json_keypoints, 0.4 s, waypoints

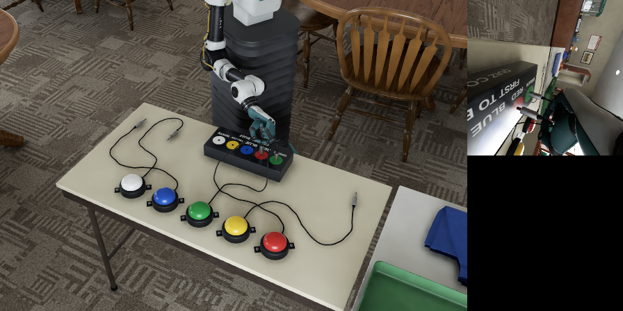R 512 -319 118, 62 -60 -50, 69 72 -2, 0, tips 17 39 106, 19 53 108, 7 43 72, -10 40 63, -21 39 57. Base. Camera 1593 -1108 1315, -62 38 -68, 53 85 0
{"arm": {"points": [437.3, -246.7, 177.5, 505.2, -326.4, 117.9, 519.0, -311.9, 117.6], "thumb": [17.3, 38.5, 106.3], "index": [18.9, 52.8, 108.0], "middle": [6.5, 43.4, 71.6], "ring": [-10.0, 40.4, 63.3], "little": [-21.2, 39.3, 57.1]}, "base": [0.0, 0.0, 0.000]}

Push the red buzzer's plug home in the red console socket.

{"arm": {"points": [437.0, -246.8, 162.1, 504.8, -326.5, 102.6, 518.6, -312.0, 102.2], "thumb": [18.3, 45.9, 102.6], "index": [19.6, 46.9, 104.7], "middle": [6.6, 43.5, 66.7], "ring": [-9.9, 40.4, 59.9], "little": [-20.9, 39.7, 53.9]}, "base": [0.1, 0.0, 0.000]}
